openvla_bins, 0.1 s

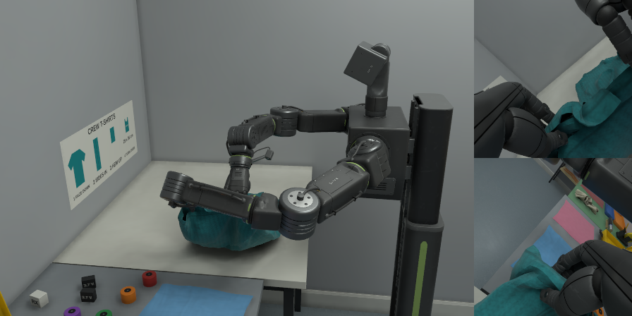R 16 142 1274, 4 92 39, -19 39 -90, 1, tips 15 36 102, 19 51 105, 4 49 105, -11 46 103, -23 47 91. L -127 138 1295, 3 75 67, 0 67 -75, 0, tips 15 -34 104, 19 -46 107, 2 -40 105, -11 -39 102, -23 -40 91. Base. Camera 775, -3 -94 -34

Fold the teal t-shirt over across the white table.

129 125 131 128 128 128 0 128 128 128 128 128 128 128 128 128 128 128 128 128 128 128 129 126 131 127 127 128 1 128 128 128 128 128 128 128 128 128 128 128 128 128 128 128 128 128 128
